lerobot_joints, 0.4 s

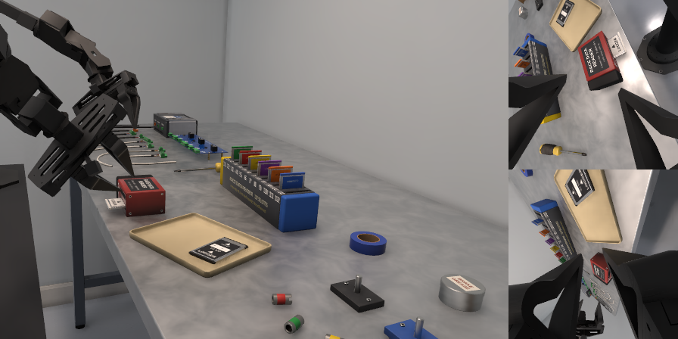R joints 75 11 107 -58 41 9, 296 -32 126, 67 34 -66, -68 -10 -73, 25. L joints 20 -13 129 44 44 39, 357 260 139, 24 -60 -76, -65 49 -59, 66. Camera 158 -710 326, 45 85 -25, 89 -45 6
{"right_j1.pos": 74.8, "right_j2.pos": 11.2, "right_j3.pos": 106.9, "right_j4.pos": -57.9, "right_j5.pos": 40.7, "right_j6.pos": 9.2, "right_grip.pos": 39, "left_j1.pos": 19.6, "left_j2.pos": -12.6, "left_j3.pos": 128.5, "left_j4.pos": 44.1, "left_j5.pos": 43.9, "left_j6.pos": 39.0, "left_grip.pos": 100}

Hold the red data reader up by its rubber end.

{"right_j1.pos": 77.5, "right_j2.pos": 21.6, "right_j3.pos": 98.9, "right_j4.pos": -65.2, "right_j5.pos": 36.1, "right_j6.pos": 6.8, "right_grip.pos": 39, "left_j1.pos": 8.4, "left_j2.pos": -10.7, "left_j3.pos": 130.1, "left_j4.pos": 59.3, "left_j5.pos": 51.1, "left_j6.pos": 32.0, "left_grip.pos": 100}
